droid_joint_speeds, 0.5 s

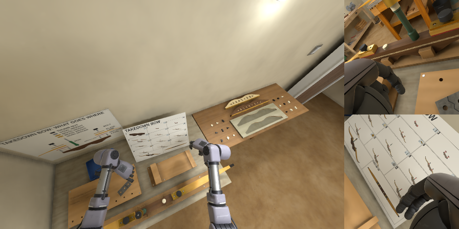R joints 3 -6 96 21 -74 -48, 462 -157 147, 0 0 -100, 69 72 0, 48, tips 15 15 124, 23 78 125, 5 78 125, -11 40 66, -27 38 59. L joints 1 13 91 46 -109 -114, 320 275 107, 0 0 -100, 50 86 0, 40, tips 15 -9 118, 24 -85 121, 5 -43 75, -11 -40 66, -27 -37 59. Torso joints 719. Base. Head 0 58. Camera 229 0 968, 53 0 -85, 0 -100 0

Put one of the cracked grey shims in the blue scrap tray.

[0.00, 0.00, 0.00, 0.00, 0.00, 0.00, 0.50, 0.000, 0.000, 0.000, 0.000, 0.000, 0.000, 0.000, 0.000, 0.000, 0.000, 0.000, 0.000, 0.000, 0.000, 0.000, -0.15, 0.05, -0.07, -0.05, 0.06, -0.31, 0.75, 0.001, -0.014, -0.008, -0.001, 0.016, -0.012, 0.000, 0.000, -0.002, 0.000, 0.000, 0.000, 0.000, 0.000, 0.000, 0.000, 0.000, 0.000, 0.000, 0.00, 0.00]
